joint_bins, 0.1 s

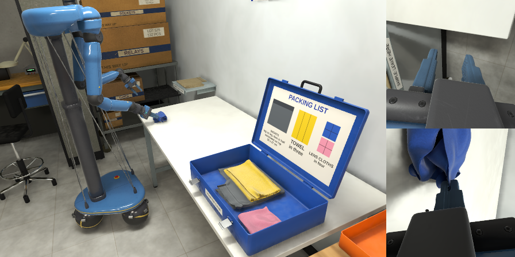R joints -27 -19 87 -56 -27 -20, 435 -133 60, 81 -2 -58, 58 -1 82, 2. L joints 7 -19 119 16 -68 -119, 434 204 179, 54 -19 -82, -77 27 -57, 41. Torso joints 836. Base. Camera -254 -1943 850, 44 79 -43, 86 -51 -7

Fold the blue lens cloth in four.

128 126 134 139 124 116 13 128 128 128 128 128 128 111 128 128 128 128
